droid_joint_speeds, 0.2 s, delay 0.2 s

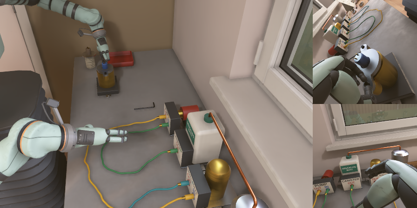R joints -13 39 1 138 50 -59 87, 382 -240 245, 36 70 -62, 89 -45 2, 81, tips 13 -10 103, 18 89 104, 3 90 105. L joints 18 73 -36 92 126 -60 -55, 391 375 111, 0 1 -100, -36 93 1, 4, tips 15 -27 90, 15 -51 92, 6 -37 62. Torso joints 311. Base. Camera 404 -759 751, 16 76 -63, 98 -20 1

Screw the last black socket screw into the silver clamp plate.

[0.00, 0.00, 0.00, 0.00, 0.00, 0.00, 0.00, 0.00, 0.000, 0.000, 0.000, 0.000, 0.000, 0.000, 0.000, 0.000, 0.000, 0.00, 0.00, 0.00, 0.01, 0.00, 0.00, 0.00, 0.99, 0.000, 0.000, -0.004, -0.002, 0.007, -0.008, 0.000, 0.000, 0.000, 0.000, 0.000, 0.000, 0.00]
